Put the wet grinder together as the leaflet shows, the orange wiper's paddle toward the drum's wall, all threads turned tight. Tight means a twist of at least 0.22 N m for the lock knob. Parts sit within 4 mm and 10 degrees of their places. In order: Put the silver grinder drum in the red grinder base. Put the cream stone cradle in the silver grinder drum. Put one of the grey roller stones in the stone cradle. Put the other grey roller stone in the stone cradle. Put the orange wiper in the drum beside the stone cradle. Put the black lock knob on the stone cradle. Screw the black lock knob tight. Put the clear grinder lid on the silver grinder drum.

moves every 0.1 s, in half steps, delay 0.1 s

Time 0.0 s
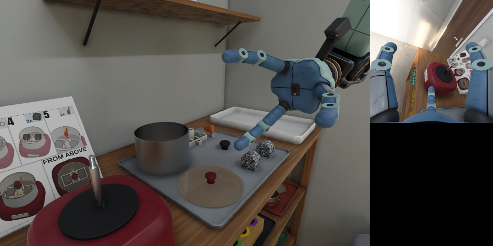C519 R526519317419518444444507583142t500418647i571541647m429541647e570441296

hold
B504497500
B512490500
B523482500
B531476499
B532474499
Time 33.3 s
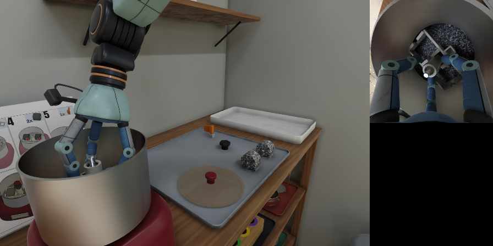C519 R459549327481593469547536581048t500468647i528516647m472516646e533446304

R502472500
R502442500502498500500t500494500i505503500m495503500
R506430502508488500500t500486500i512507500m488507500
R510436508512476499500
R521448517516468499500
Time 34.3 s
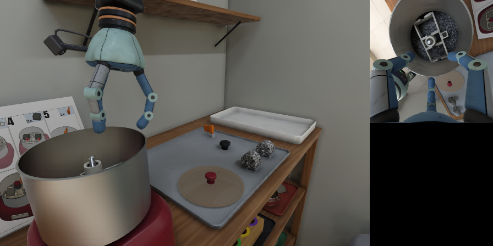C519 R472528337493598483509518598076t500454647i539523646m460523646e544439299

R546496536514464495500
R548500538514466493500
R548502538514466491500
R548504538514464491500
R548506538512464491500
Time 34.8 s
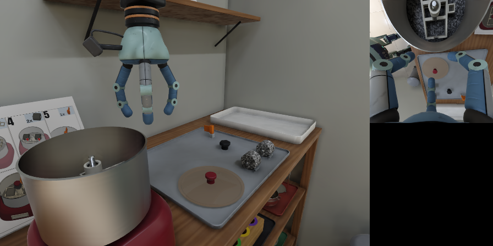C519 R485528348502600494476506597076t500454647i540523646m460523646e547438298

R548508538512464489500
R548508538512464489500
R546510536510464490500
R546512536509464488500
R546514538509466486500
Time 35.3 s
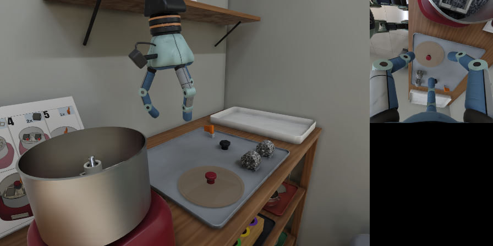C519 R498531358512599506445502583076t500454647i540523646m460523646e550437297

R546514538507466486500
R548516538507464486500
R546518536507466486500
R546516534505466484500
R546518534505466482500
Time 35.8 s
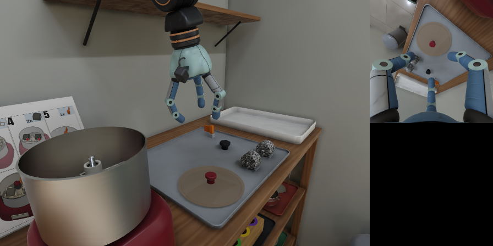C519 R511535368521596516421507561076t500454647i540523646m460523646e551437298

R546520536505466482500
R544522536505466482500
R544522536503466482500
R544522536503468480500
R544522534503468480500
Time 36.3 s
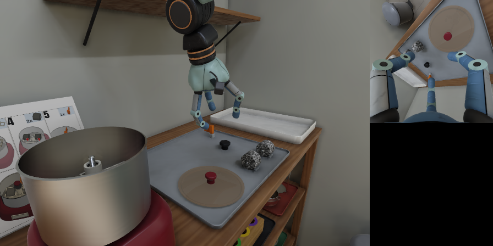C519 R524540378530591527408520534076t500454647i540523646m460523646e550438301

R544526534501468478500
R544526534501468478500
R544526534501470478500
R544528534501470476500
R542530534499470476500
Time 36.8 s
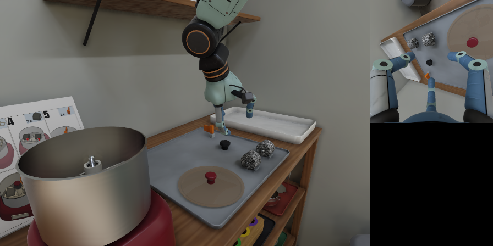C519 R536547388539584538408540506076t500454647i540523646m460523646e549440306

R540532532499470476500
R541534530499472474500
R539536530499472474500
R537538530497472472500
R537540530497474472500
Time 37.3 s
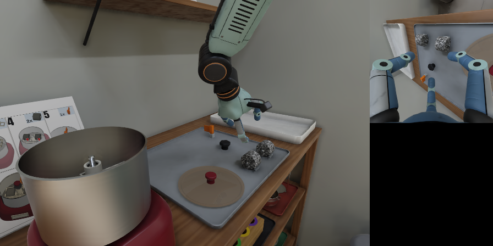C519 R547557396546575547422560481076t500454647i540523646m460523646e546445315

R535542528497474472500
R531546525497474472500
R527550521495476472500
R523552519495478470500
R517550513495480474500
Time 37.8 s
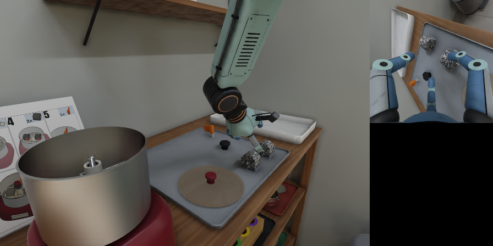C519 R556569403553565555447576462076t500454647i540523646m460523646e541454327

R508544506497482478500
R504524502499490488500
R500508500
R500500500500500500500
hold
R500502500
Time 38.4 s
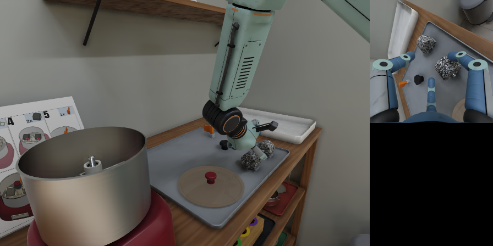C519 R557575404555560558458580456076t500454647i540523646m460523646e538459331

R502518500
R502536500500498500500
R500542500
R500536500
R500522498
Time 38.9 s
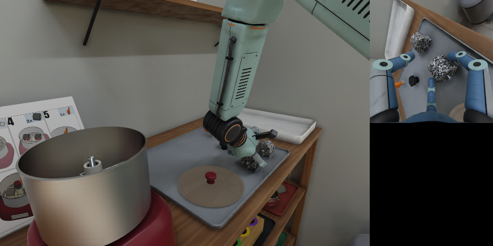C519 R557583404554560558459580456076t500454647i540523646m460523646e535465336

hold
hold
R500500500t500506500i495497500m505497500
Rt500512500i490494500m510494500
Rt500512500i490494500m510494500
Rt500512500i490494500m510494500
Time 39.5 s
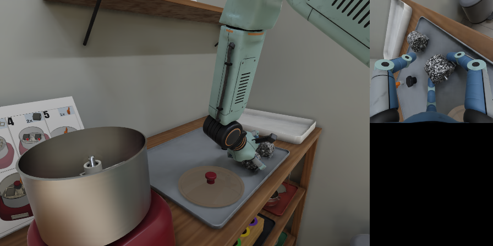C519 R557584404554560558459580456062t500462647i534520647m465520647e535465336

Rt500501499i496498499m504498499
Rt500505498i487493496m513493496
Rt500512494i477488490m523488490
Rt500518493i471485487m529484487
Rt500513495
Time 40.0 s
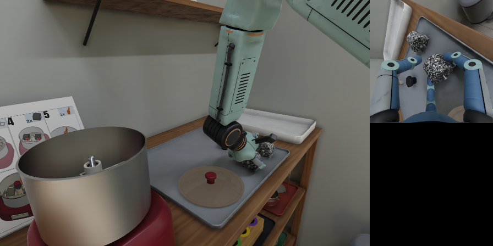C519 R557585404554560558459580456048t500475643i533514646m467515646e535465336

Rt500509496m529488488
Rm529489488
hold
Ri471490488
Rt500508497
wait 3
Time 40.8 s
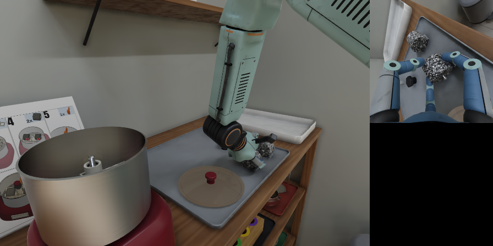C519 R557584404554560558459580456047t500476643i532513646m467514646e535465336

R500476500
R500452498
R494432492
R483422487i471491488m529490488
R467416474
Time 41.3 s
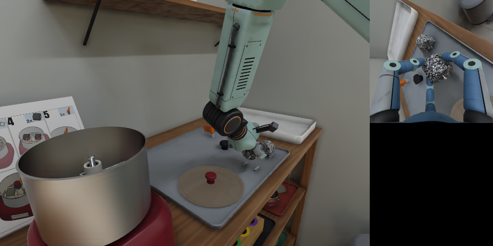C519 R556571403554560559459580456047t500476643i532514646m467514646e538456328

R452414462
R442414455
R438418451
R434424449498502500500m530490488
R431428447
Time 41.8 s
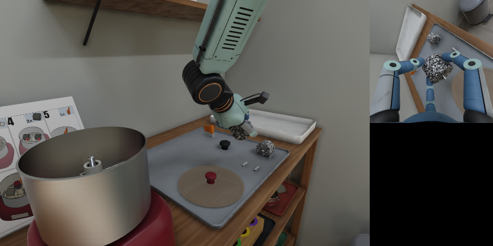C519 R540549391554560558459580456047t500476643i532514646m467515646e541444310

R429432447i470491488
R427432445
R425436443500502500500
R423438441
R423444441
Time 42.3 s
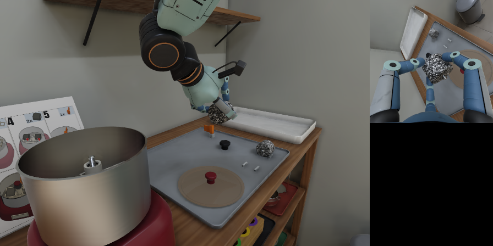C519 R521531376555560558458580456047t500476643i532514646m467515646e543440299

R421446440i470492488
R419450440m530490488
R417454438
R415460436t500507497
R415468436500502500500
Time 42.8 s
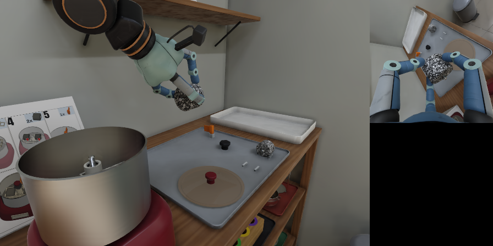C519 R499518359555560558458580457047t500476643i532514646m467515646e537441294

R413478434
R411490432m530491488
R411512434
R419538440500502500500
R436566453m531491488
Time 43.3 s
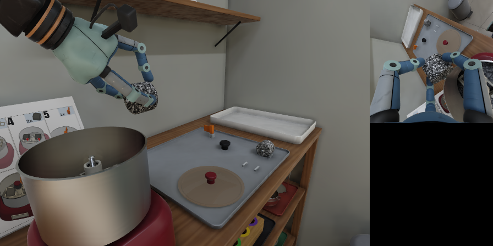C519 R476519342556560557458580457047t500477643i532514646m467515646e521450291

R454586466
R473584481500500500500i469492488
R488566493
R496538498
hold
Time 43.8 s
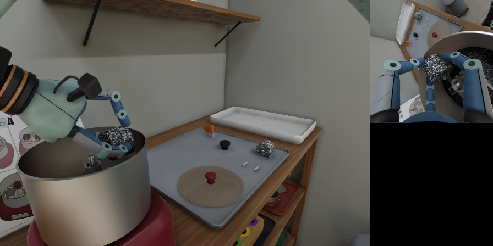C519 R469537337556560557458580457047t500477643i532514646m467515646e510459291

hold
hold
R498512498496500504500
R496524494494500506500
R498532496
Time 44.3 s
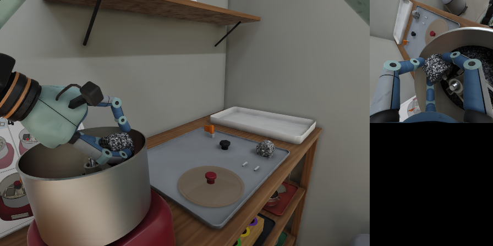C519 R469540336555563555456578456047t500477643i532514646m467515646e510459291

R498534498m531491487
R500532500498500500500
R500528500
R500522500
R500518500
